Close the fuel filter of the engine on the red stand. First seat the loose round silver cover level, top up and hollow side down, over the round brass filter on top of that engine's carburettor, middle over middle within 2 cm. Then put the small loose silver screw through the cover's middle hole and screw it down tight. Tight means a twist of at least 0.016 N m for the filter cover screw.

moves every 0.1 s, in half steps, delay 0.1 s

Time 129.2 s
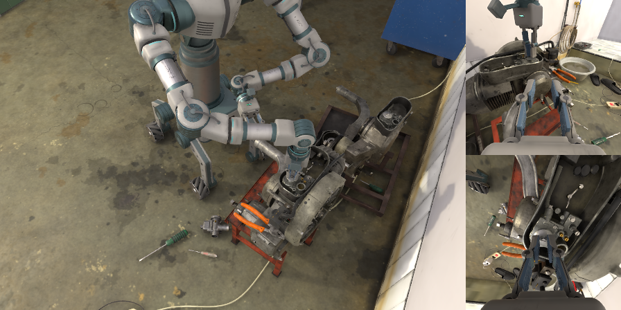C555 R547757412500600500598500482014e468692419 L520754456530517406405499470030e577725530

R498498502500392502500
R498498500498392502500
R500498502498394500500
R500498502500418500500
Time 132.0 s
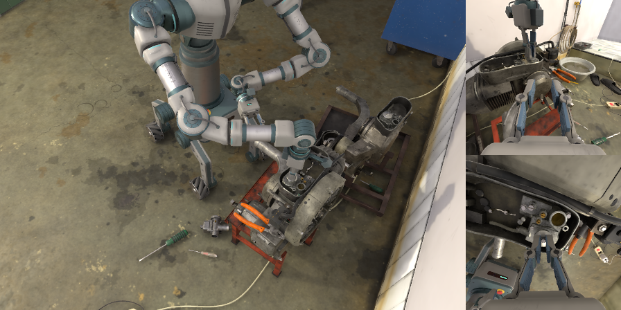C555 R547758412500600500456500410008e469699422 L520754456530517406405499470030e578725530

R496498499500608500500
R498498502500608500500e507522519
R498498502500606500500
R498498502500606500500
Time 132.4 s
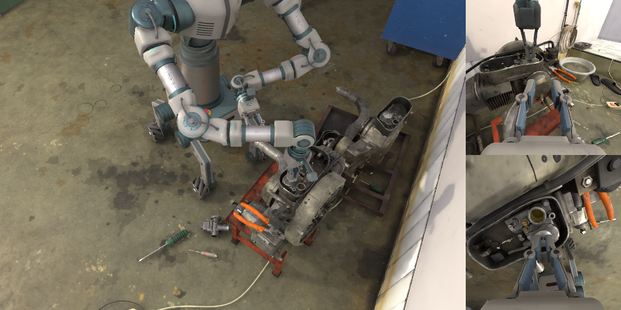C555 R547758412500600500405500470008e468703424 L520754456530517406405499470030e578725530

R496498501500608500500
R496498501500608500500
R496498501500608500500
R496500501500584500500
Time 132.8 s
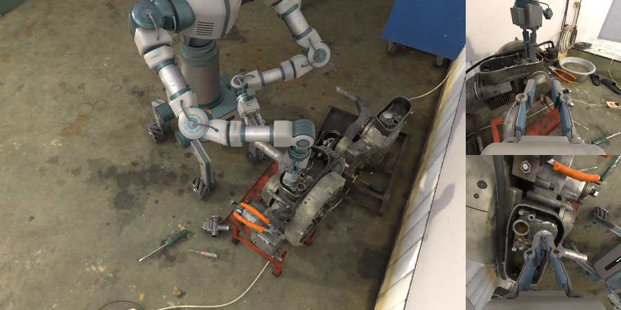C555 R547758412501600500412500547008e469707427 L520754456530517406405499470030e578725530

R498500502500540500500
R498500502500510502500
hold
hold
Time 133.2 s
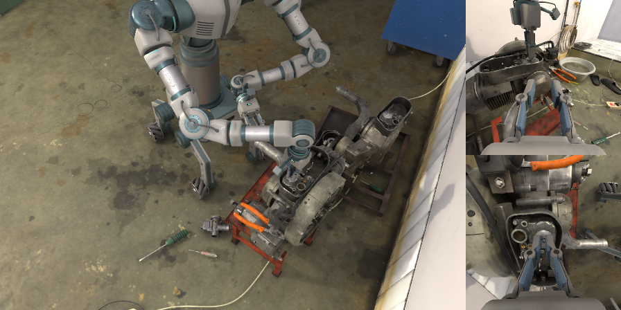C555 R547758412500600500429500570008e470709429 L520754456530517406405499470030e578725530

hold
hold
R498500502502512500500
R497500504502534500500
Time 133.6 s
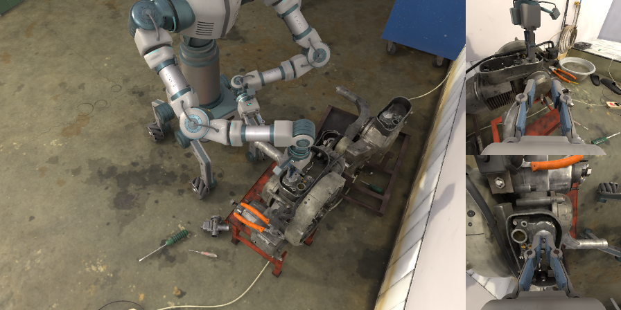C555 R547758412500600500430500571008e470709429 L520754456530517406405499470030e578725530

R497500504500548500500
R497500504500554500500
R497500504500550500500
R497500504500538500500
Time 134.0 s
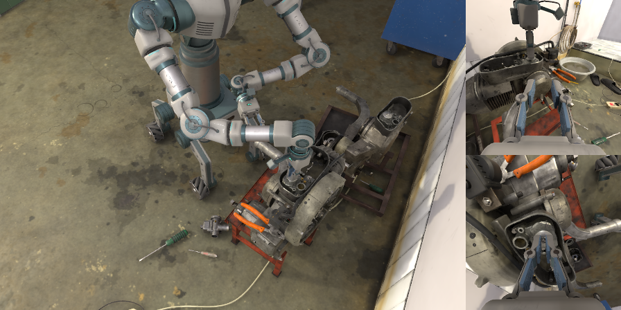C555 R547758412500600500459500591008e470711430 L520754456530517406405499470030e578725530

R499500504500524500500
hold
hold
R498500502502500500508
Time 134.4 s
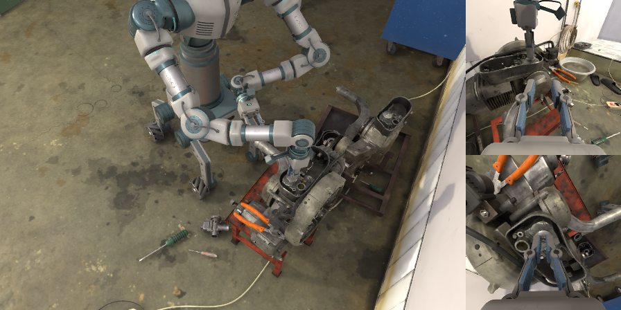C555 R547758412500600500473500596008e470712432 L520754456530517406405499470030e578725530

hold
R500498502500498500500
R500498502
hold
